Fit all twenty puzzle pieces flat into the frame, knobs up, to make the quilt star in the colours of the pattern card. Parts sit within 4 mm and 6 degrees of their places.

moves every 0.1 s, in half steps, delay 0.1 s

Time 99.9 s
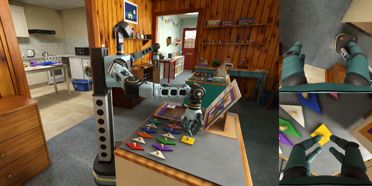C518 R567610422500600501593500536021t519481631i519518631m481518631r481481631e491553435 L544562663500600500494500400112t519566631i519434631m481434631r481566631e478540682

R496504486
hold
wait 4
R498498501
hold
R498498501
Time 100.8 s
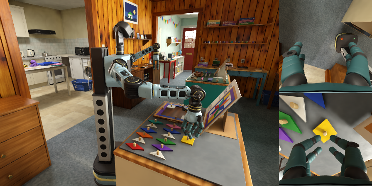C518 R566611420500600500593500537021t519481631i519518631m481518631r481481631e491553435 L544562663500600500494500400112t519566631i519434631m481434631r481566631e478540682

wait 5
R498516499
R496534499t500504500i500496500m500496500r500506499
R496542499r500506499
R496536501t500504500i500496500m500496500r500505500
R498522501t500504500i500496500m500496500r500504500
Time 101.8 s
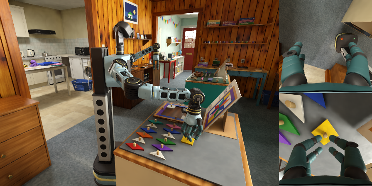C518 R566616420500600500593500537015t519485631i519515631m481515631r481486631e491555435 L544562663500600500494500400112t519566631i519434631m481434631r481566631e478540682

Rt500501500i500499500m500499500r500501500
Rt500503499i500494498m500494498r500506498
Rt500506498i500490496m500490496r500510496
R498500499t500508497i500488495m500488495r500512495
hold
